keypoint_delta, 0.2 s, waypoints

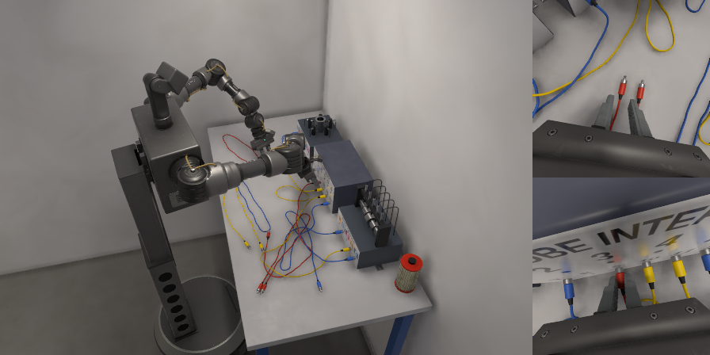R 175 1362 1458, 46 88 9, 21 0 -98, 13. L -46 1350 1625, 30 89 -34, -75 0 -67, 26. Base. Camera 1413, -3 67 74, 100 4 0

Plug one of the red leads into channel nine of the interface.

R499500499503499488498499513 L498499499501501501501500501 B499500500
